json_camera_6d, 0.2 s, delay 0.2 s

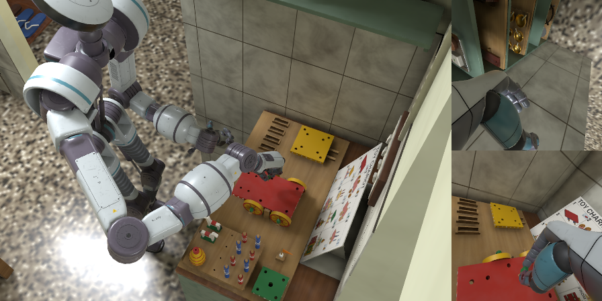R 159 92 1823, 5 57 82, 92 -35 18, 0, tips 21 44 153, 24 72 155, 9 55 79. L -39 -101 2292, -15 -59 79, -73 -48 -49, 56, tips 22 -19 153, 30 -96 155, 6 -96 154. Base. Camera 2585, -3 -54 -84
{"right": {"position": [0.159, 0.092, 1.823], "rotation": [-0.388, -0.746, 0.541, 0.920, -0.348, 0.180], "gripper": 0.000, "thumb": [0.021, 0.044, 0.153], "index": [0.024, 0.072, 0.155], "middle": [0.009, 0.055, 0.079]}, "left": {"position": [-0.039, -0.101, 2.292], "rotation": [-0.673, 0.647, 0.359, -0.725, -0.480, -0.494], "gripper": 0.056, "thumb": [0.022, -0.019, 0.153], "index": [0.030, -0.096, 0.155], "middle": [0.006, -0.096, 0.154]}, "base": [0.000, 0.000, 0.000]}

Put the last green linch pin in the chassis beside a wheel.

{"right": {"position": [0.234, 0.069, 1.837], "rotation": [0.140, -0.788, 0.600, 0.987, 0.064, -0.146], "gripper": 0.000, "thumb": [0.022, 0.056, 0.149], "index": [0.026, 0.061, 0.151], "middle": [0.009, 0.055, 0.079]}, "left": {"position": [-0.039, -0.101, 2.292], "rotation": [-0.673, 0.647, 0.358, -0.725, -0.480, -0.494], "gripper": 0.056, "thumb": [0.022, -0.020, 0.153], "index": [0.030, -0.096, 0.155], "middle": [0.006, -0.096, 0.154]}, "base": [0.000, 0.000, 0.000]}
